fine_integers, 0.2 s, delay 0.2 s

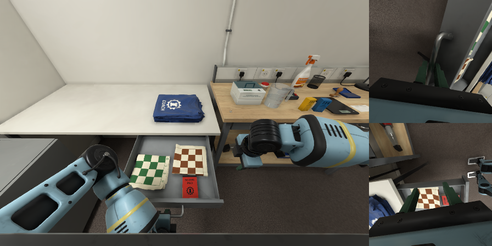R 416 -219 963, 24 -1 -97, -97 -1 -24, 60. L 264 74 776, 64 1 -77, 77 -1 64, 18. Base. Head 0 42. Camera 139 0 1415, 74 0 -67, 0 -100 0
41617,-21942,96274,-21078,20797,-2688,6015,26406,7440,77562,18274,18212,6622,1815,0,0,0,7,7321

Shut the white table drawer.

41621,-21949,96269,-21077,20798,-2688,6015,27088,7441,77587,18271,18211,6616,40,7,8,0,-13,7321
